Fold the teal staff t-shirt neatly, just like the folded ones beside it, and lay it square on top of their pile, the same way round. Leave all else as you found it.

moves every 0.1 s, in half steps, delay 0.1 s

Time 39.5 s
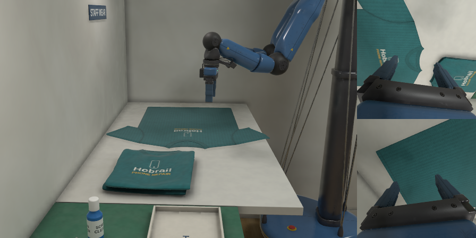C515 R542598769500600500482500402094e621548778 L531581638500600500482500402094e603547663

hold
B500503506
B499509521
B498516538
B497520547
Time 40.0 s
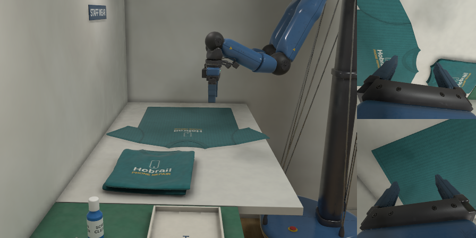C515 R540598762500600499487499401094e619548775 L534580631500600499487499401094e604547659

B497519543
B498514530
hold
hold
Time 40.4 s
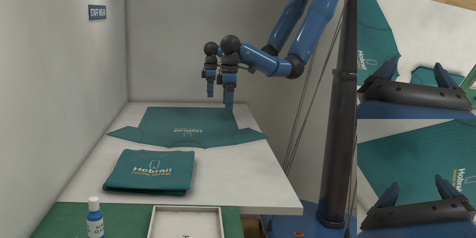C515 R537598737500600501498501400094e614548760 L546582606500600501498501400094e613547643

hold
hold
hold
hold
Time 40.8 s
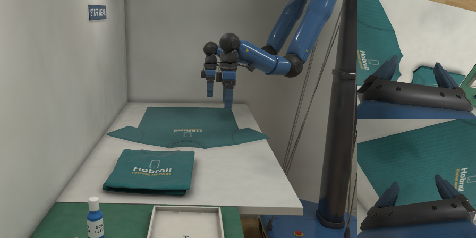C515 R537598742500600499497499400094e614548760 L545580611500600499497499400094e613547644

hold
hold
hold
hold
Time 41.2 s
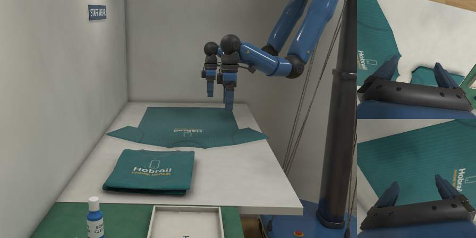C515 R537598739500600500498500400094e614548760 L546581608500600500498500400094e613547643

R500500506500502500495 L501500504500498500495
R501502504500504500491 L499504502500496500491
R502504509500508500500 L499508502500490500500
R504504516500514500486 L500512506500486500486
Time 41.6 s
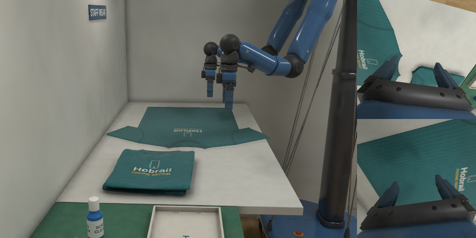C515 R537599741500600500495500400094e614548760 L545581610500600500500500400094e613547644

R506506524500520500500 L500514515500482500500
R506510533500524500495 L499516520500478500495
R506514539500528500500 L496520522500472500500
R507514543500532500495 L498524524500468500496
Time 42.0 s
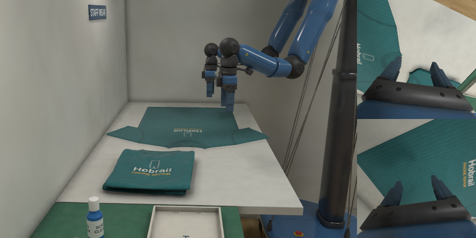C515 R538600746500600500479500402075e615549762 L545585612500600500515500401075e614548645

R507514545500534500500 L498528524500466500500
R508514548500536500496 L498528524499464502495
R508514548500536500500 L498528524499464502500
R508516548500536500495 L497528526500464500495
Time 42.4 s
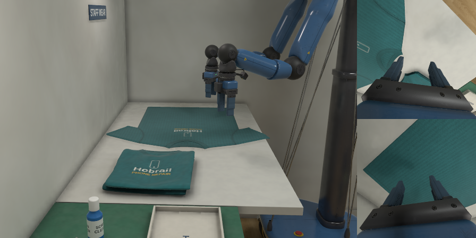C515 R539604757500600500454500411066e618550766 L544591618500600500541500409066e616549648

R508516548500536500500 L497528526500464500500
R508516548500536500495 L497528526500464500495
R508514548502536501500 L498528524500464500500
R508514548502536501500 L498528524500464500500
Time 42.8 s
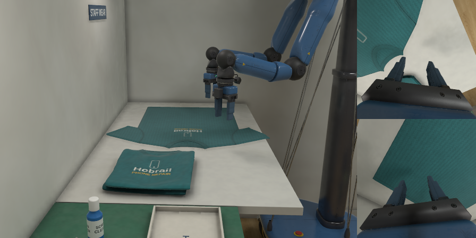C515 R541607767500600499431499427056e621551769 L544598624500600500565500424056e618551651

R508516548500536500500 L498528524499464502500
R508516548500536500500 L499528527499464502500
R508514548500536500500 L497528526500464500500
R508514548500536500500 L497528526500464500500
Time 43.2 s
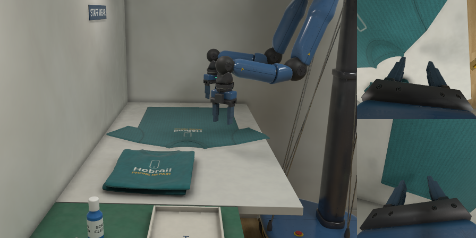C515 R543611778500600500414500449056e622552772 L543604629500600499583500445056e620551653

R508516548500536500500 L497528526502464501500
R506516547500536500500 L498528524502464501500
R507514545500534500500 L498528524500466500500
R507512543502532501500 L498526524499468502500
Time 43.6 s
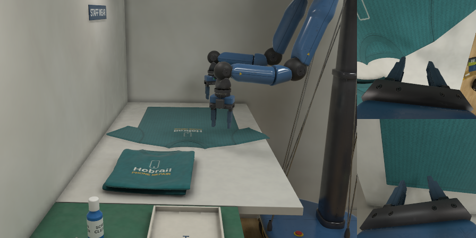C515 R544614788500600499403500475056e623552775 L543611635500600500595500470056e620552655

R506512539502528501500 L498522522499470502500
R505510535500524500500 L499518518500474500500
R503506528500520500500 L498516514500480500500
R503506519500516500500 L497512510500486500500
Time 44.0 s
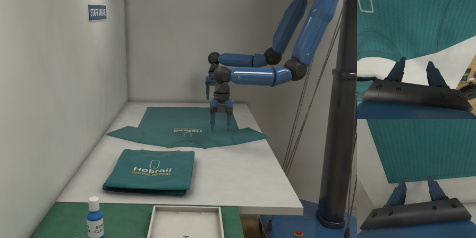C515 R546617797500600499400500495056e623552778 L542616639500600499600500491056e620552656

R503504513500510500500 L500508506500490500500
R502502507500506500500 L501504504500494500500
R501500502
hold
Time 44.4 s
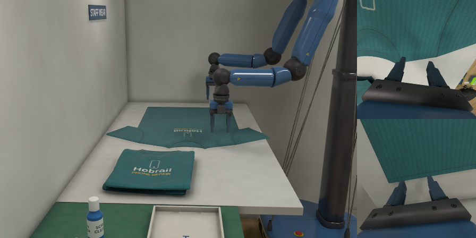C515 R546618799500600499400500502056e623552779 L542617641500600499600500497056e620552657

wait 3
L501498498
R501500498
L501500498
hold
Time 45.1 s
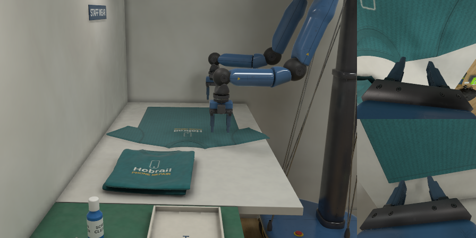C515 R546618799500600499400500502056e623552779 L542617641500600499600500497056e620552657

hold
R500500500 L500502500
R500504500 L499504502
R500510500 L499510502
R501514498 L501516502
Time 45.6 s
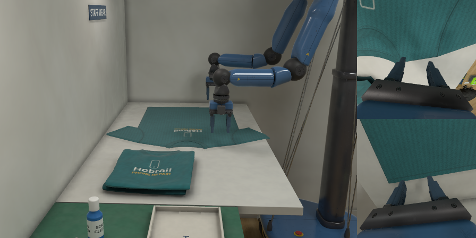C515 R546618799500600499400500502056e623552779 L542618641500600499600500497056e620552657

R501520498 L501522504
R501526498 L501526504
R501530498 L501530504502498501500
R499530498502500501500 L500534506
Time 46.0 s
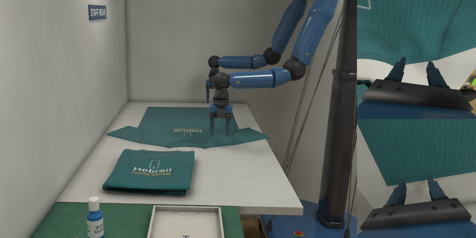C515 R546623799500600499400500502056e623552779 L542622641500600499600500497056e620552657

R499530498 L500532506
R501526498 L501528504
R501522498 L501522504
R501516498 L499516504
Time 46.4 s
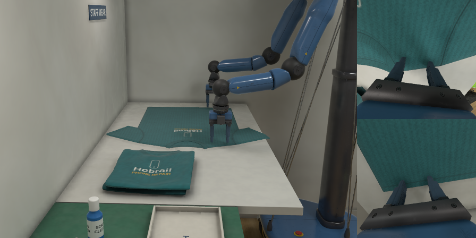C515 R546629798500600500400500502056e621551779 L542630642500600500600500498056e618551657

R500510500 L499510502
R500506500 L500506500
hold
hold
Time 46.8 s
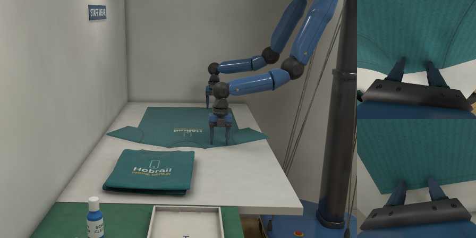C515 R546632798500600500400500502056e620551779 L542632643500600500600500498056e618551657

R500506500501500498495 L500504500500500500495
hold
R501504498500500500495
hold
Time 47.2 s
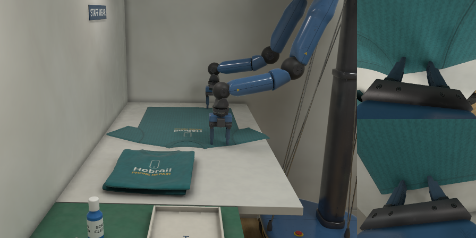C515 R546632798500600501400500502054e620551779 L542632643499600500600501498054e618551657

hold
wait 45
R502506501498500499494 L500504500500500500494
hold
hold
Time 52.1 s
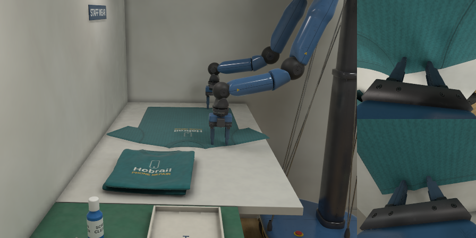C515 R546632798500600500400500502051e620551779 L542632643499600500600501498051e618551657

hold
hold
hold
R502504499501500498494 L502504501500500500494
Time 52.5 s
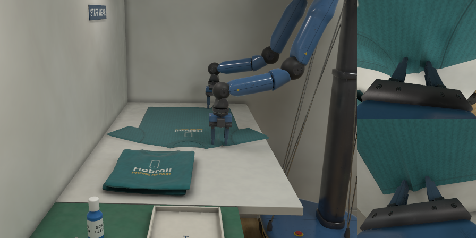C515 R546632798500600500400500502045e620551779 L542632643499600500600501498045e618551657

hold
R502506499500500500500
hold
R502504499500500500494 L500504500501500498494
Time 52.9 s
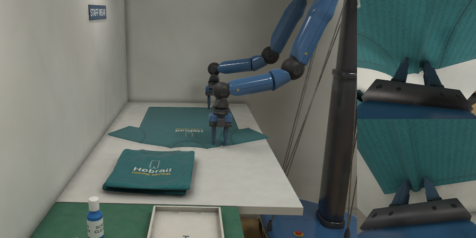C515 R546632798500600500400500502039e620551779 L542632643499600500600501498039e618551657

hold
hold
hold
R500506500500500500494 L502504501500500500495
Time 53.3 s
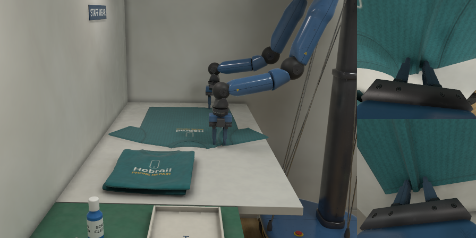C515 R546632798500600501400500502033e621551779 L542632643500600501600500498033e617551657

hold
R502504501 L502504501500500500497
L502504501498500499490
R502506501499500498495 L500504500498500499497
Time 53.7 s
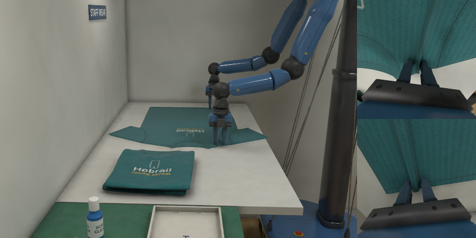C515 R546632798499600501400499502028e621551779 L542632643499600501600501498026e618551657

hold
R502504499500500500497
hold
R502506501500500500497 L502504501501500498494
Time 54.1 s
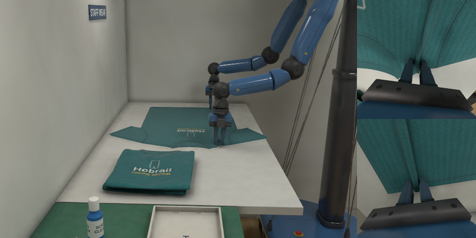C515 R546632798500600500400500502020e620551779 L542632643499600500600501498023e618551657

hold
R502504499501500498497
L502504501500500500500
hold
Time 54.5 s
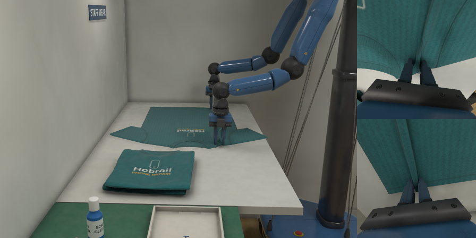C515 R546632798500600501400500502015e620551779 L542632643500600500600500498021e618551657

hold
R502506501498500499496 L502504501500500500494
hold
hold
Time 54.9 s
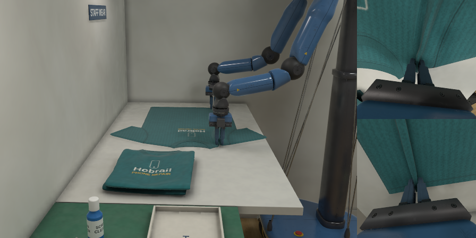C515 R546632798500600500400500502011e620551779 L542632643499600500600501498012e618551657

R502506501501500498494 L500504500501500498494
R502504501501500498494 L502504501501500498494
hold
R502506499500500500500
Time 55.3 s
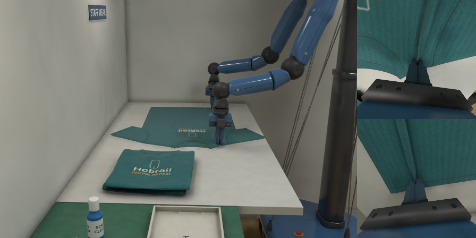C515 R546632798500600500400500503004e620551779 L542632643499600500600501498006e618551657

hold
L502506499500500500490
hold
L502504501
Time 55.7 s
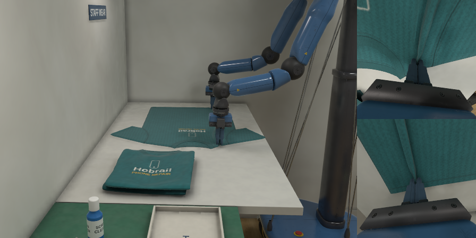C515 R546632798500600500400500503004e620551779 L542632643499600501600501498006e618551657

hold
hold
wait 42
R502500501 L501500498
R502494501500500500500 L501494498
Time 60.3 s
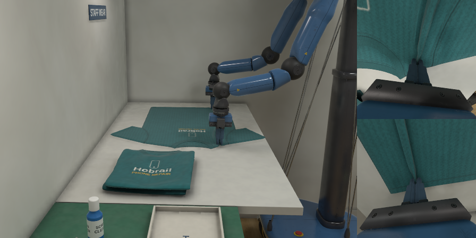C515 R546632798500600500400500503004e620551779 L542632643499600500600501498005e618551657

R500484500499500502500 L500484500499500502500
R498472499499500504500 L500472500499500504500
R498458501501500504500 L501458498499500504500
R499450502500500506500 L499450498500500506500
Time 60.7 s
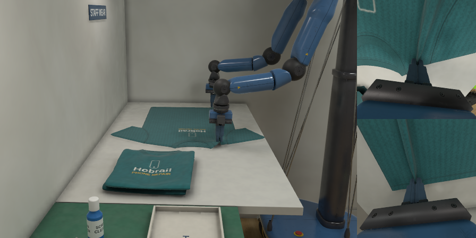C515 R546627798498600500400498503004e622552778 L542627643498600500600502498005e620552657

R498442499500500506500 L496442499500500506500
R496436501500500506500 L496436499500500506500
R496434501500500508500 L496434499500500508500
R498436501500500508500 L497436497500500508500
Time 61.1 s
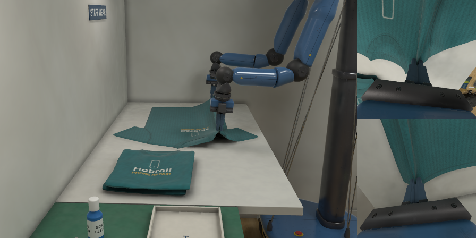C515 R545614798493600500400493503004e626553778 L541614643492600500600508498005e624553658

R497436503500500506500 L497436497500500506500
R497436503500500506500 L496436499500500506500
R498440501500500506500 L496440499500500508500
R498448499500500506500 L498446499500500506500
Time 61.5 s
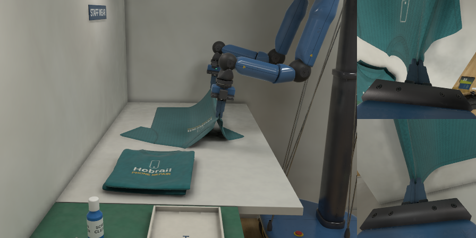C515 R544600798487599501401487502004e628554777 L540600642487599501599513498005e625554658

R498456501 L498456499501500504500
R498466501499500504500 L496466499499500504500
R498478501 L498478499499500504500
R500488500 L500486500
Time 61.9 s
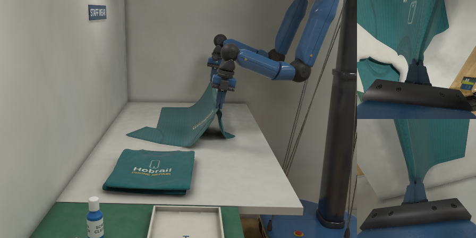C515 R544591798483599500401483502004e628554777 L540591642483599500599517498005e625554657

R500492500
hold
hold
hold
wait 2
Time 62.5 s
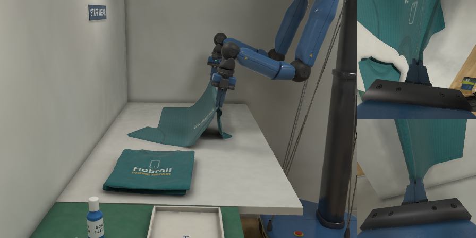C515 R543590798483599500401483502004e627553778 L540590642483598501598517498005e625554657

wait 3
R500494500501500502500 L500494500499500502500
R498486501501500504500 L498486499501500504500
R498476501500500508500 L498474499500500508500
R498464501501500513500 L496462499499500512500
R496450501500500515500 L494450498500500515500
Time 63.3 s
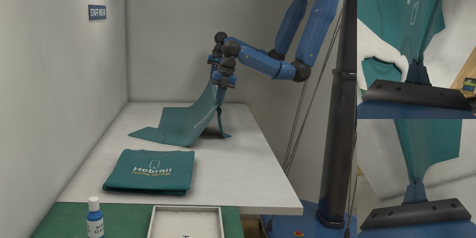C515 R543587799480598501402480502004e628554778 L539587642480598501598520498005e626554657

R494438500501500519500 L494438498501500519500
R492428500500500523500 L492428500500500523500
R492422500500500525500 L492422500500500525500
R492418500502500525500 L492418500500500525500
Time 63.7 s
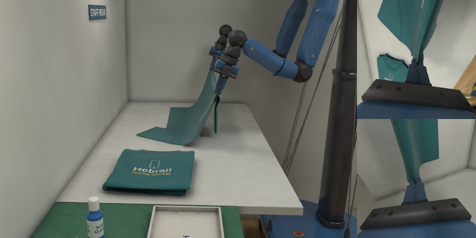C515 R541574799466594501406466502004e630554777 L538574642466594501594534498005e627554657

R492418500502500525500 L492418500502500525500
R492418500501500527500 L492418498501500527500
R494418500501500527500 L494418498501500529500
R494418500501500527500 L494418498501500529500
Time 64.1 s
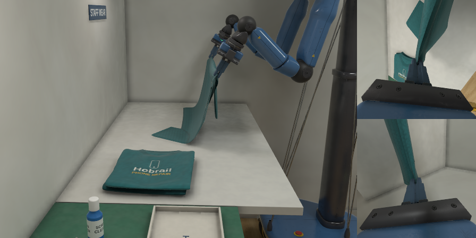C515 R540556798448586502414448502004e630554778 L536556642449586502586551498004e627554657

R494418500501500529500 L494420500501500529500
R496420501501500529500 L494420500501500529500
R496424501501500527500 L496422501501500527500
R494430500500500525500 L496430499500498525500
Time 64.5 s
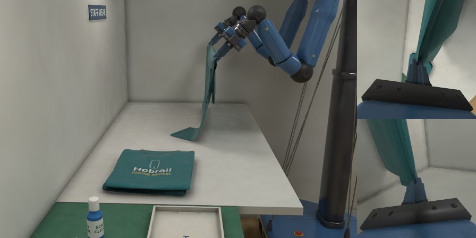C515 R538538798431573502427431502004e630554779 L535538642431572502572569498004e627554656

R496438501500500523500 L496438499500498523500
R498450501501500519500 L496448499499500518500
R498462499500500515500 L498460499500500515500
R498474499499500510500 L500474500501500511500
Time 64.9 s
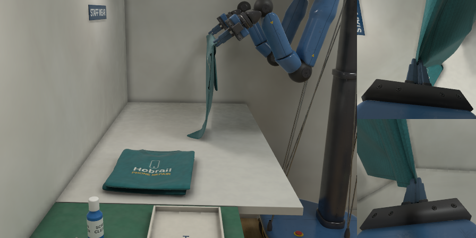C515 R538524799420560502440420501004e628553780 L534524642420560502560580499004e625554655

R500484500 L500486500500500506500
L501494498499500504500
hold
L500498500
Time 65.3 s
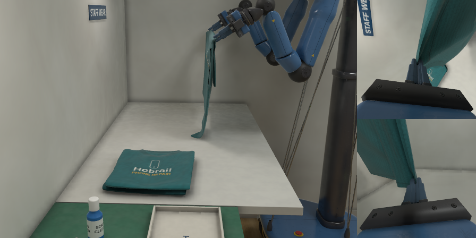C515 R537520798418557502443418501004e628553781 L534520642417556502556583499004e625553655

hold
hold
hold
hold
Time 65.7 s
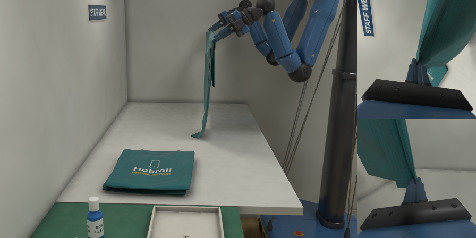C515 R537520798418557502443418501004e628553781 L533520642417556502556583499004e625553655

R500498500
hold
B496501501
B487501501
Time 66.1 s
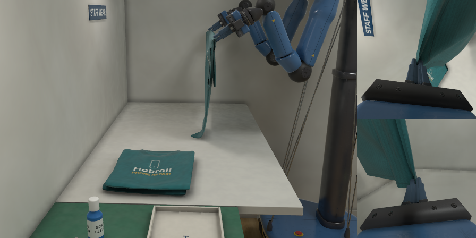C515 R537520798418557502443418501004e627553781 L533520642417556502556583499004e625553655

R504498499501500502500 B475500500
B464500500
B454500500
R516490502 B446500500
